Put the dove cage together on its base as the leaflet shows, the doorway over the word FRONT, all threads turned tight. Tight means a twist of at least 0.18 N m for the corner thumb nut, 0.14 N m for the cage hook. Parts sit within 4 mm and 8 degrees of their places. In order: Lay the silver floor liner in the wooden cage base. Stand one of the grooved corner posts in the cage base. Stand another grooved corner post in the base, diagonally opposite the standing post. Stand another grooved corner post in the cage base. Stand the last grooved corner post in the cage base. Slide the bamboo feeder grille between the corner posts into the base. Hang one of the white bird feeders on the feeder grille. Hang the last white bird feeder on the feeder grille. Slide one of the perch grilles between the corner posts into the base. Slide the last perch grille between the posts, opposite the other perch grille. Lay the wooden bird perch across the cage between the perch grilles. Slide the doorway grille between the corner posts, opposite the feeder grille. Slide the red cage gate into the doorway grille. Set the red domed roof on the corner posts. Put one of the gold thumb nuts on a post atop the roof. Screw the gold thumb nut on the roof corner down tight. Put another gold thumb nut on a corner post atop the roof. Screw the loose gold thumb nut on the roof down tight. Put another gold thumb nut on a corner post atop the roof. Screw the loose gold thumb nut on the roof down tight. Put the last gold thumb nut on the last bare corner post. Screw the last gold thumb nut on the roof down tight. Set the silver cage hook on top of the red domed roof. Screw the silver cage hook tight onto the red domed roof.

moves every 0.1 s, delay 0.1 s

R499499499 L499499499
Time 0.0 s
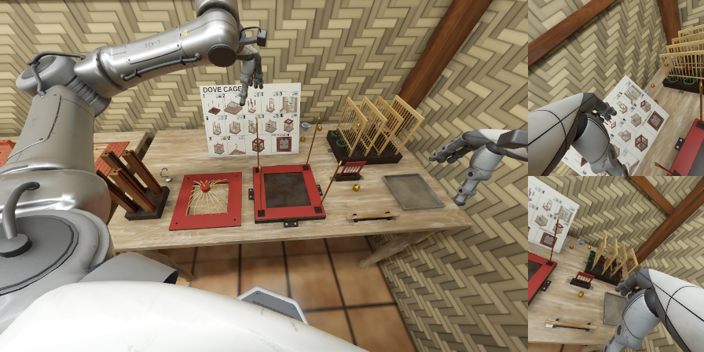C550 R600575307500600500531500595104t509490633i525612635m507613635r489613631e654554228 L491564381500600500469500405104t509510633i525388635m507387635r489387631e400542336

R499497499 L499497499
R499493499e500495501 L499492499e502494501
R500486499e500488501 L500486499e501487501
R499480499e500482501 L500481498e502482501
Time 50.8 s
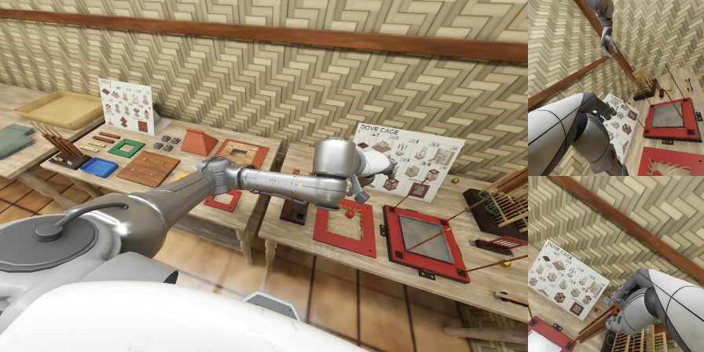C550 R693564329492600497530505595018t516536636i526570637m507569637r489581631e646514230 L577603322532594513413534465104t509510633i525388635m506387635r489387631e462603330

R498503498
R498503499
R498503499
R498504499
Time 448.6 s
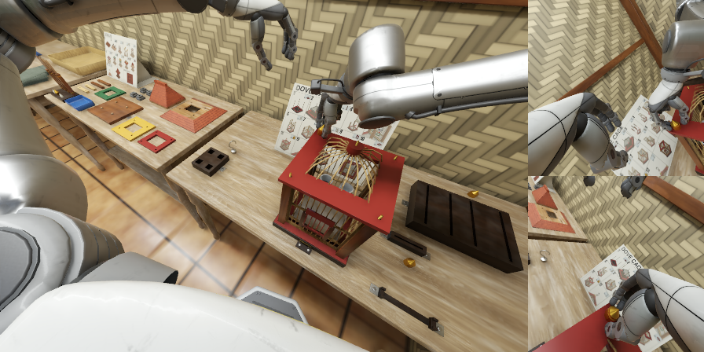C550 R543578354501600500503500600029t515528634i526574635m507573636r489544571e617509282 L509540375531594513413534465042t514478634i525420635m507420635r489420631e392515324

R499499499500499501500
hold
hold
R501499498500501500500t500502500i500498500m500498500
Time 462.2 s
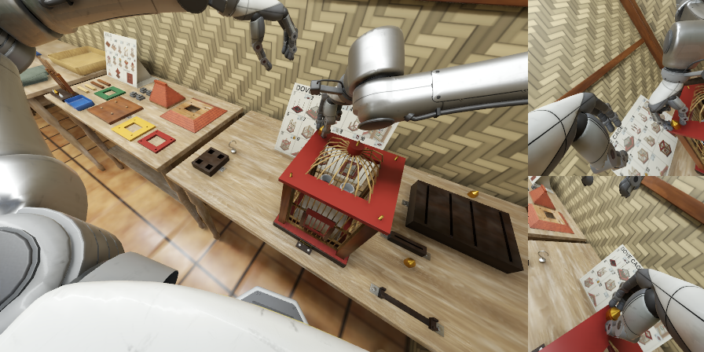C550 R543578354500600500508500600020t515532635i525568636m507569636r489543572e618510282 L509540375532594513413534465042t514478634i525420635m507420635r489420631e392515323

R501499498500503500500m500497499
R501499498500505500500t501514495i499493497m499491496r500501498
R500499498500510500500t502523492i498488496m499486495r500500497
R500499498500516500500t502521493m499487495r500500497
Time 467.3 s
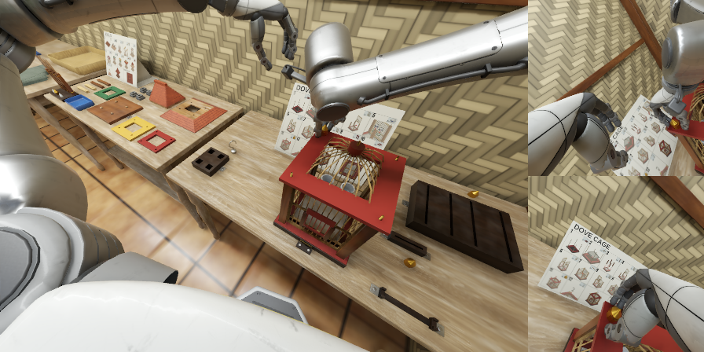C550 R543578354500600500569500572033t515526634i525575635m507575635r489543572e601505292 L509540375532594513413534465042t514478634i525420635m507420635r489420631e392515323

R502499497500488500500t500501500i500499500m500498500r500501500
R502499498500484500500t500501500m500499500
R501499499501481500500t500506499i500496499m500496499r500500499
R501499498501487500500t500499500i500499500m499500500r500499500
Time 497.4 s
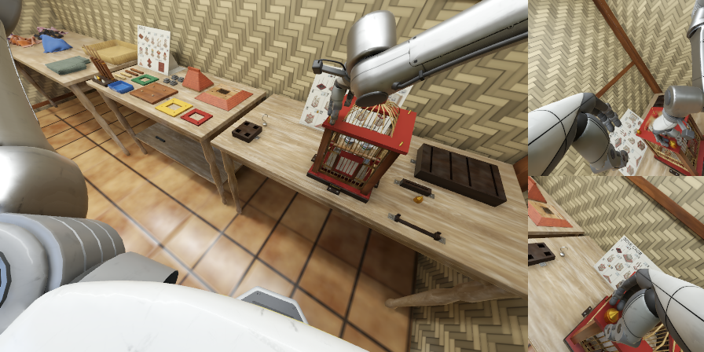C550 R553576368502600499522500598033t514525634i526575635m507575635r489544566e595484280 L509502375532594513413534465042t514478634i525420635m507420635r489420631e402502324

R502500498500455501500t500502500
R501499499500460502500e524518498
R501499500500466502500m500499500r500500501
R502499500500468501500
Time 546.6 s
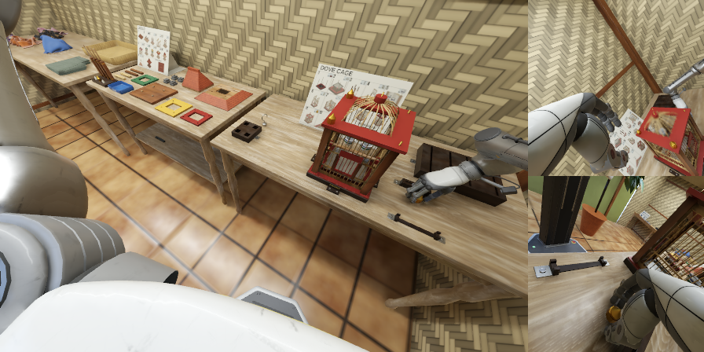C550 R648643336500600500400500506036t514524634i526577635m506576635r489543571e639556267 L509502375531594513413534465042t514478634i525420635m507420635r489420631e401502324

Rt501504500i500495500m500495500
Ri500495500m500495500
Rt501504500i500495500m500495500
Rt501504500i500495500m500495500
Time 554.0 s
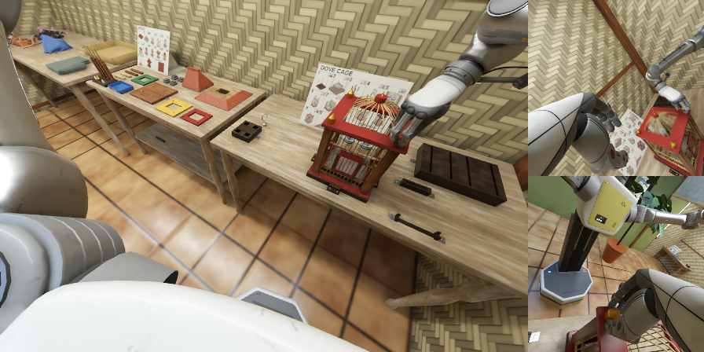C550 R595577341500600500407500463018t515532634i526566635m506565635r489546560e633518269 L509502375531594513413534465042t514478634i525420635m507420635r489420631e401502323

R499503499t498511497
Rt498511497
R500499499t498513497
Rt498514496
Rt498513496
Rt498513497
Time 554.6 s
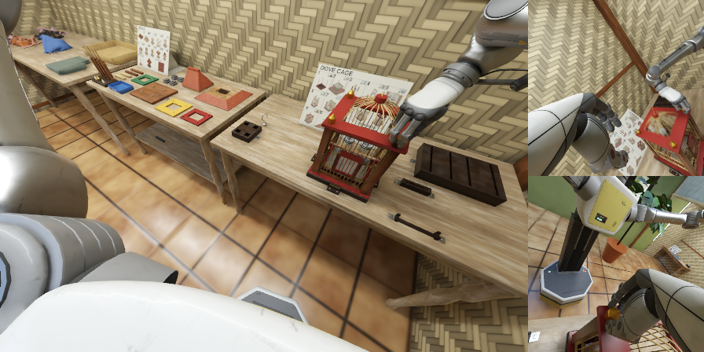C550 R595578341500600500407500463017t515532634i526566635m506565635r489546560e633519269 L509502375531594513413534465042t514478634i525420635m507420635r489420631e401502324

Rt498513497
Rt498513497
R500499499500504500500t498517495i499491497m500493497
R499500499500512500500t498517495
R499500499500526500500t498517495
R499500499500540500500t498517495e514489469
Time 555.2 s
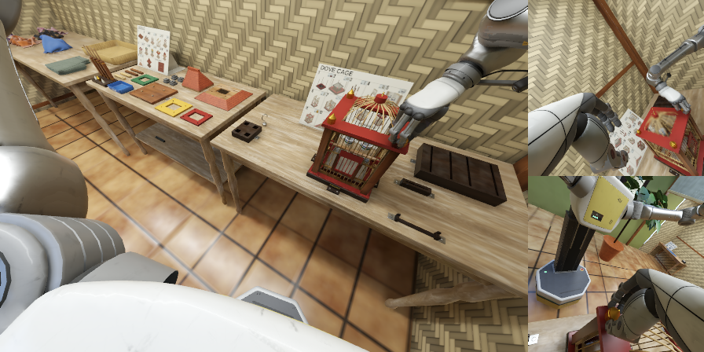C550 R595578341500600500404500471017t515532634i526565635m507565635r489546560e635519267 L509502375532594513413534465042t514478634i525420635m507420635r489420631e401502323

R500500499501549500500t498519494i498491497m500492497
R500499500501552500500t499521493i498490497e511480461
R500499500501550500500t499521493
R500500500501547500500t499521493e498472472
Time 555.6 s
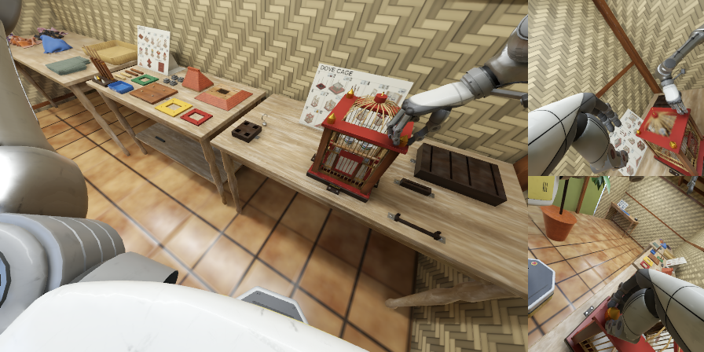C550 R595577341501600499408501538017t515532634i526565635m507564635r489546560e640511252 L509501375531594513413534465042t514478634i525420635m507420635r489420631e401502324

R500500500501544500500t499520493
R499500499501539500500t499520493
R499500499501536500500t499520494e494483492
R499499499501535500500t499521494e500498497
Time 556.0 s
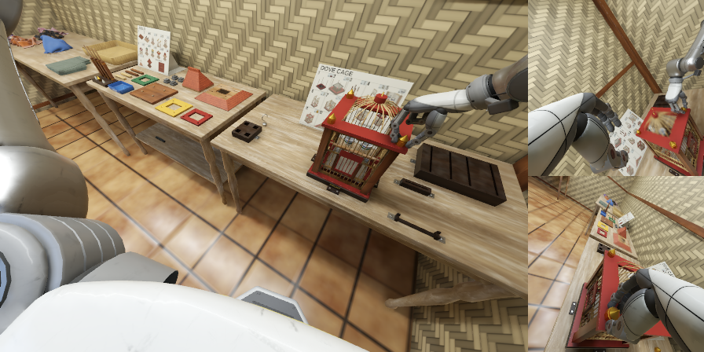C550 R595578342500600499450501587017t515531634i527564635m507564635r489546560e638499242 L509502375531594513413534465042t514478634i525420635m507420635r489420631e402502324

R499499499501538499500t499521493
R499500498501544499500t499521493i498491497
R499500499501549499500t499520494i498491497m499493497
R499499499501551499500t499519494e480489533
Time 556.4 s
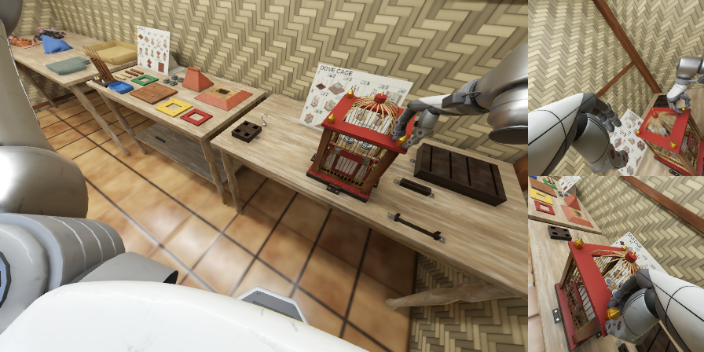C550 R595578341500600499507501600017t515532634i526565635m507564635r489546560e637499243 L509502375531594513413534465042t514478634i525420635m507420635r489420631e401502324

R499499500500549499500t499519494
R499499500500542499500t499519494
R499499499500531498500t499519494
R499499500499516498500t499519494e484493518
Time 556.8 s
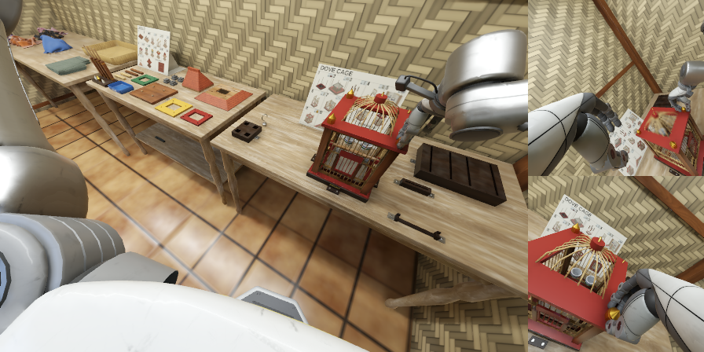C550 R595578341499600500570500571017t515532634i526565635m507564635r489546560e629494255 L509502375531594513413534465042t514478634i525420635m507420635r489420631e402502324

R499499500t499519494
Rt499520494
Rt499520494
Rt499512497i499494498m500495498
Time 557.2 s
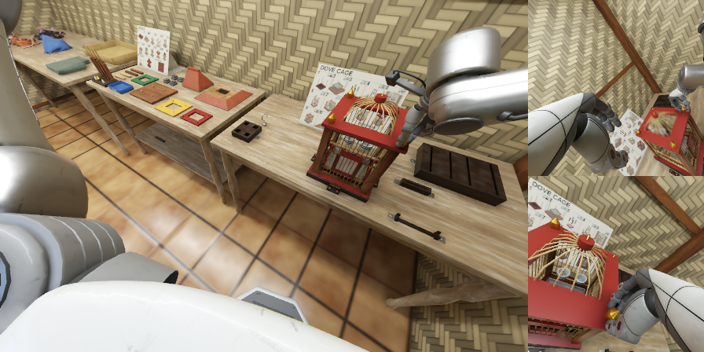C550 R595577341500600500580500561017t515532634i526565635m507564635r489546560e625492259 L509501375531594513413534465042t514478634i525420635m507420635r489420631e401502324

R498499499500499500500t500502500i500499500m500499500
R498499499500497500500t500499500i500501500m500501500
R497499499500496500500
R497499499500492500500t500499500i500501500m500501500
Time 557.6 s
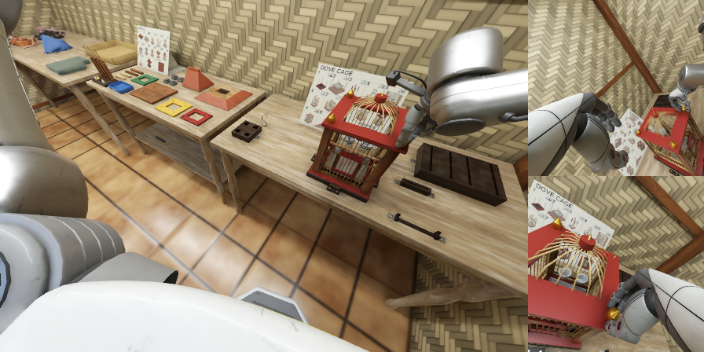C550 R595577341500600500578500563020t515530634i527567636m507566636r489546560e626492258 L509502375531594513413534465042t514478634i525420635m507420635r489420631e401502324

R498497499500486499500t500499500
R499496498500477500500t499496500i500503500m500502499
R500495498500464500500t499496500i499507500m500507499r500498505e521510473
R501495498500455500500t500498500m500506498r500497507e522512468
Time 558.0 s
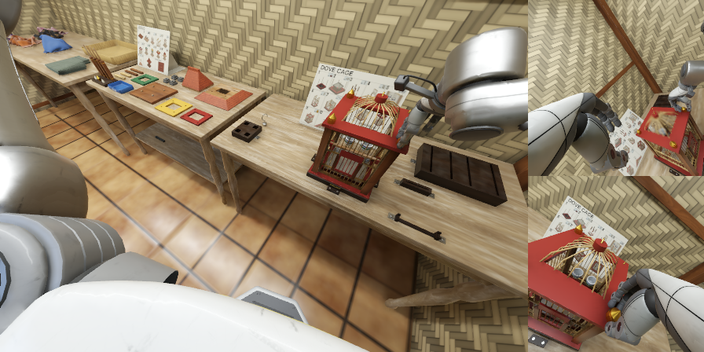C550 R594577341500600500558500582026t515528634i527569636m507570636r489546560e630494253 L509502375532594513413534465042t514478634i525420635m507420635r489420631e402502323

R501497498500451500500i499503500r500498508e520512470
R502499498500452501500t500501500m500501500r500499506
R502499499500457501500m500499501r500500504
R502499500501462501500
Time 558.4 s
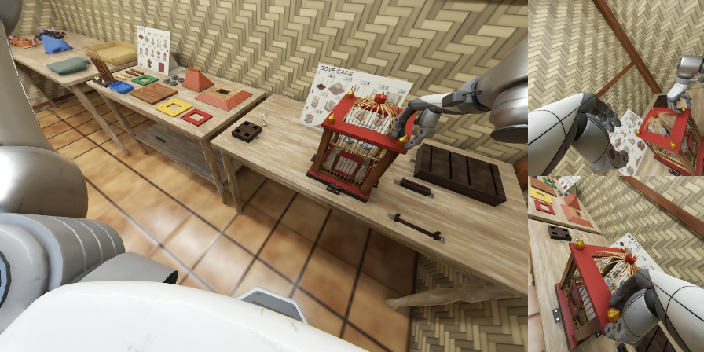C550 R595576341501600499490501600031t515527634i526574636m507575635r489543569e638499241 L509502375531594513413534465042t514478634i525420635m507420635r489420631e401502324

R501498500501465501500r500500501
R501499500500466501500
R500499500499464500500
R499499499499460500500
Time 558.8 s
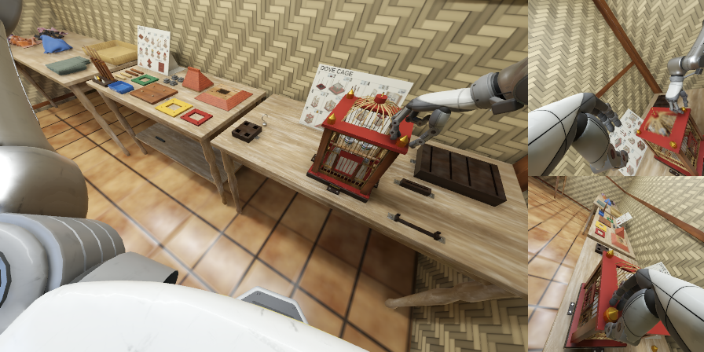C550 R596576341501600501440500580030t515527634i526574636m507574636r489543571e639501241 L509502375532594513413534465042t514478634i525420635m507420635r489420631e402502324

R499499499499456501500e502527530
R499499499499452501500
R498500499499450501500e490524545
R498502499498452500500
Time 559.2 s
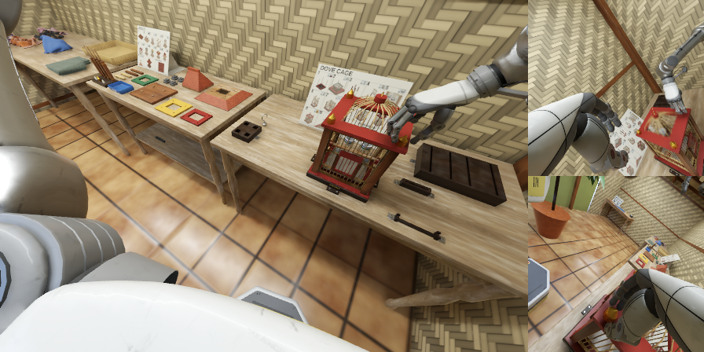C550 R595576341501600502403500525030t515527634i526574636m507574636r489543571e640512251 L509502375531594513413534465042t514478634i525420635m507420635r489420631e401502324

R498504499498459500500
R498504499498469500500e484512534
R499502499499483500500
hold
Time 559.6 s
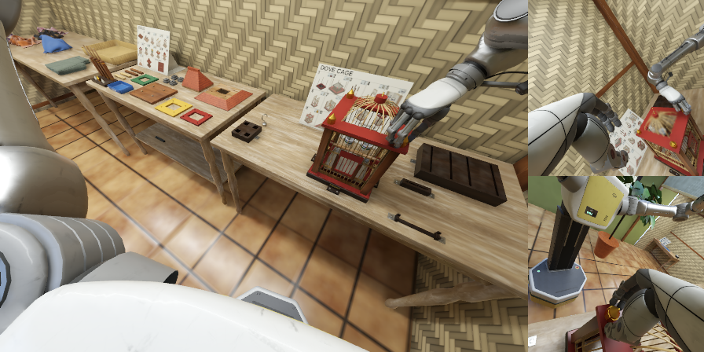C550 R595578341499600501404500472030t515527634i526574636m507574636r489543571e635518266 L509502375531594513413534465042t514478634i525420635m507420635r489420631e401502323

hold
R500499498
hold
hold
R500500498
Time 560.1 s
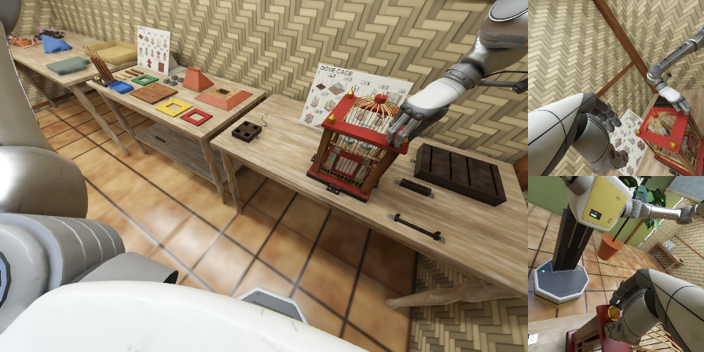C550 R595578341499600501405500470030t515527634i526574636m507574636r489543571e634519268 L509502375531594513413534465042t514478634i525420635m507420635r489420631e401502324

hold
hold
R500499499
hold
Rt500501500i500498500m500499500
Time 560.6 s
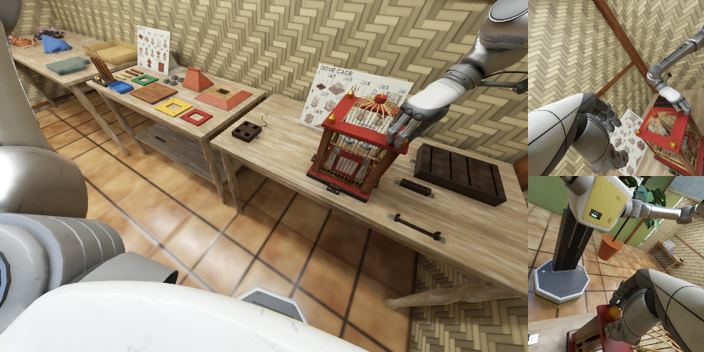C550 R595578341499600501405500470030t515527634i526574636m507574636r489543571e634519267 L509502375531594513413534465042t514478634i525420635m507420635r489420631e401502323

Rt501504500i500494500m500495500
R500499498500501500500t501505500i500493500m500495500
R500499498500503500500t501505500i500493500m500495500
R500499499500505500500t501504500i500498499m500494500
R500499499500510500500t500501500i500496499m500499500
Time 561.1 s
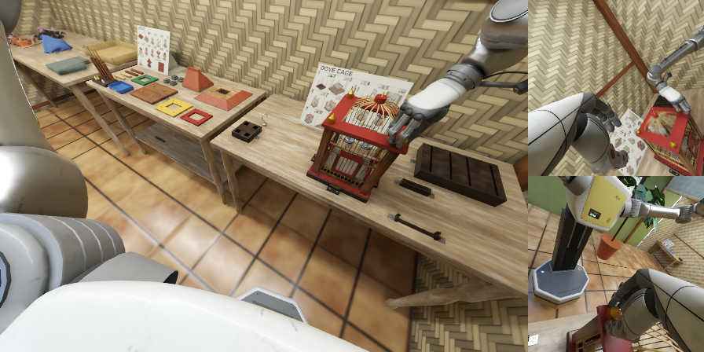C550 R595578341499600500404500472021t515532634i526568636m507569636r489543571e635519267 L509502375531594513413534465042t514478634i525420635m507420635r489420631e401502323

R500500499500516500500t501513496i498490497m500494497r500500499
R500499499500518500500t502523491i497485495m500490494r500500497
R500499499500518500500t503526490i497484494m500488494e504493488
R500499499501517500500t502525491r500500497
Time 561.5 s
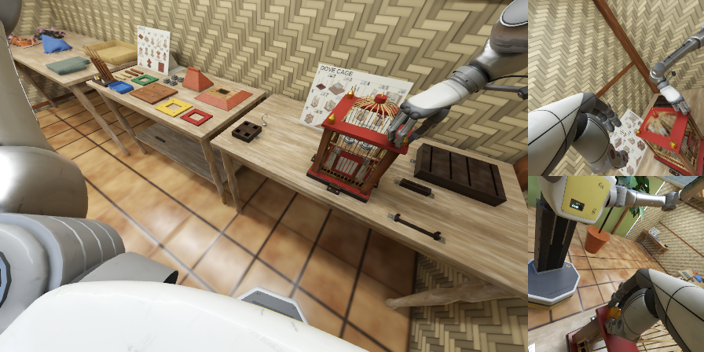C550 R595578341500600500400500492017t516534634i526566636m507567635r489543570e637518262 L509502375531594513413534465042t514478634i525420635m507420635r489420631e401502324

R500498499501516500500t502525491r500500497
R500498499501516500500t502520493i497487496m499491497r500500497
R500499498501517500500t501517495i497489497m499493498r500501497
R500499498500527500500t501516495r500501497e504488481
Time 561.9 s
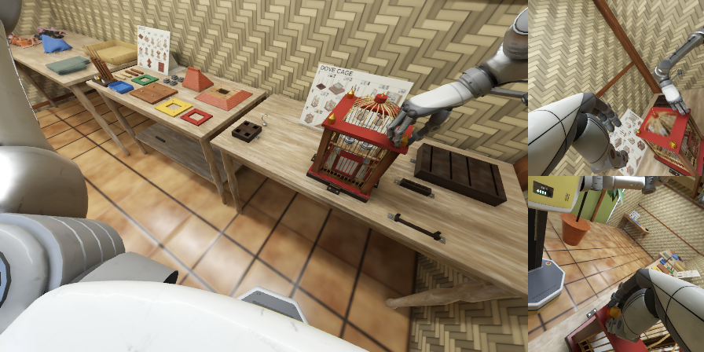C550 R595578341500600500402500517016t516534634i527566636m507566635r489543566e639515256 L509502375531594513413534465042t514478634i525420635m507420635r489420631e401502324

R500499499500540500500t501516495m500493497r500501497
R500499499501545499500t501517495i498488496r500501497
R501500499501543499500t502519494i498487496m500492497e493471479
R500499499501539500500t502519494r500501499
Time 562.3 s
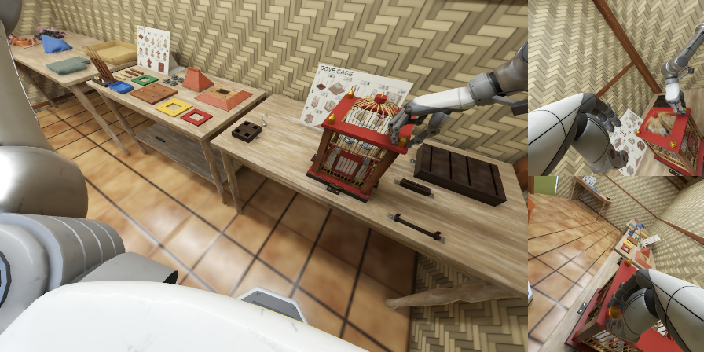C550 R595578341501600500424501565016t516534634i526566636m507566635r489545562e641507245 L509502375532594513413534465042t514478634i525420635m507420635r489420631e402502324

R500499498501535500500t501519494i497488496r500502499
R499499498501534500500t501518494i497489496m500494497e498494496
R499499498501534499500t501517494
R499499498501539499500t501516495
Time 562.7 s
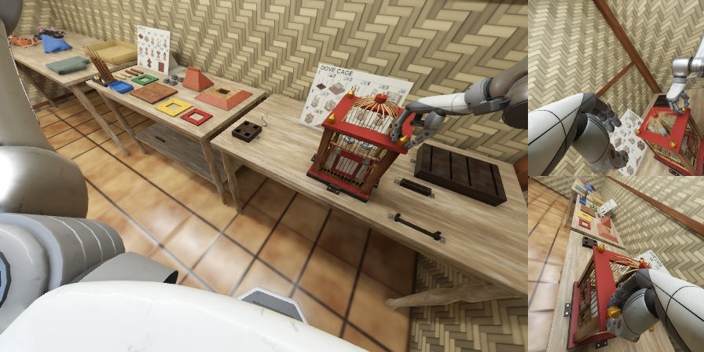C550 R595578341500600499470501595016t516534634i527566636m507566635r489547560e638498240 L509502375532594513413534465042t514478634i525420635m507420635r489420631e402502324

R499499498500545499500t501517494
R498499499500548500500t501517494i497488496m500493497
R498499500500549499500t501518494m500492497e477487537
R499499500500546499500t502519494i497487496
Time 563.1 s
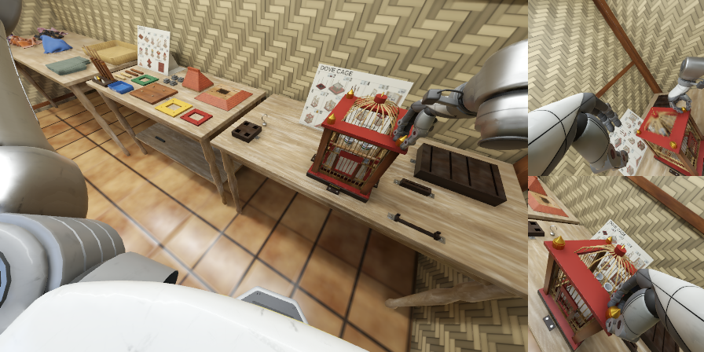C550 R595578341499600500533500594016t516534634i527566636m507567635r489547560e636498246 L509502375531594513413534465042t514478634i525420635m507420635r489420631e401502324

R499499500499539499500t502520494e471486535
R499499499499526499500t502520494
R499499499499511498500t502520493i497488496
R499499499t502518494i497488496
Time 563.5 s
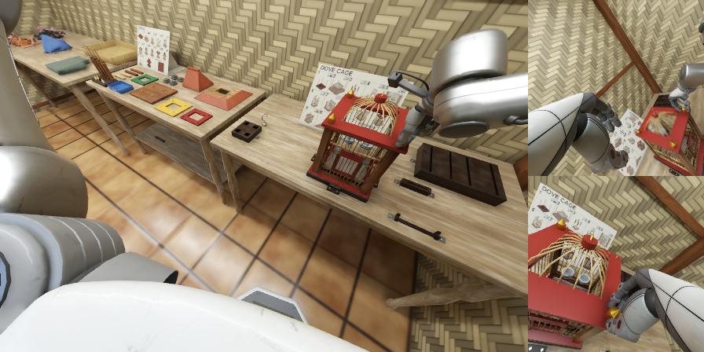C550 R595578341499600500578500562016t516534634i527566636m507566635r489547560e626492258 L509502375531594513413534465042t514478634i525420635m507420635r489420631e402502324

Rt502517494i497489496m499493497
Rt501516495m500494497
Rt501508498i499495499m500497499
R499499499500499500500t500501500i501500500m501500500
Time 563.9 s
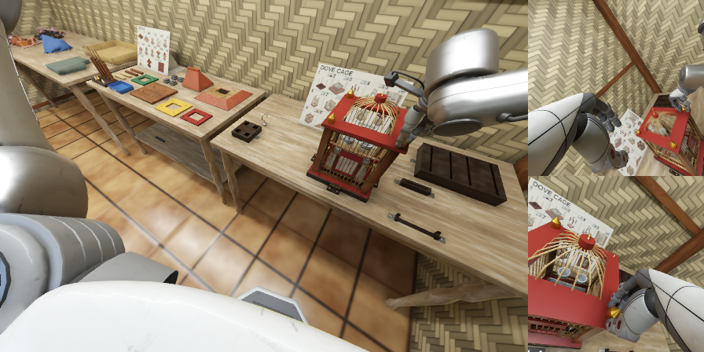C550 R595578341500600500580500561016t516534634i526566636m506566635r489547560e625492259 L509502375531594513413534465042t514478634i525420635m507420635r489420631e401502324

R499499499500497500500t500499500m500501500
R499499499500495500500i500501500
R500498499500490500500t500499500m500501500
R500497499500484500500t500499500i499501500m500501500
